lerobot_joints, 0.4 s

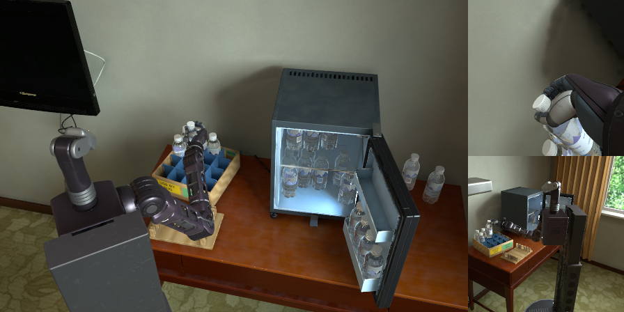R joints 5 29 20 97 -5 -23 118, 550 -468 267, 99 17 -1, 17 -98 3, 23, tips 12 21 104, 19 57 105, 6 55 105, -9 36 47, -18 35 43. Torso joints 700. Base. Camera -906 -26 1425, 69 -30 -66, -42 -91 -3
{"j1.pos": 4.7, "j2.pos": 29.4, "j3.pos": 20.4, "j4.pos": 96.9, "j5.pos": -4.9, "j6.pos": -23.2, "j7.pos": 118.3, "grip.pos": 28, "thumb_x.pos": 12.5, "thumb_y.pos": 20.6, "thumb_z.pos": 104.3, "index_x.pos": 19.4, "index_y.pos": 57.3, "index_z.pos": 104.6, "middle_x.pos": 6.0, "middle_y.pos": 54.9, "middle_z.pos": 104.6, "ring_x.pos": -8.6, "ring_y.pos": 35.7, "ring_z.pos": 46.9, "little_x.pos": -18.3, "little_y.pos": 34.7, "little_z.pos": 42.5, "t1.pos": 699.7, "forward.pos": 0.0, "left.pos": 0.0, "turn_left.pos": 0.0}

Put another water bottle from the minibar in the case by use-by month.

{"j1.pos": 7.3, "j2.pos": 28.7, "j3.pos": 19.4, "j4.pos": 94.4, "j5.pos": -5.7, "j6.pos": -22.7, "j7.pos": 117.7, "grip.pos": 10, "thumb_x.pos": 16.1, "thumb_y.pos": 39.6, "thumb_z.pos": 99.2, "index_x.pos": 18.4, "index_y.pos": 48.0, "index_z.pos": 102.6, "middle_x.pos": 5.6, "middle_y.pos": 47.5, "middle_z.pos": 101.7, "ring_x.pos": -8.7, "ring_y.pos": 35.9, "ring_z.pos": 46.6, "little_x.pos": -17.7, "little_y.pos": 33.9, "little_z.pos": 43.3, "t1.pos": 699.8, "forward.pos": 0.2, "left.pos": 0.2, "turn_left.pos": 0.0}
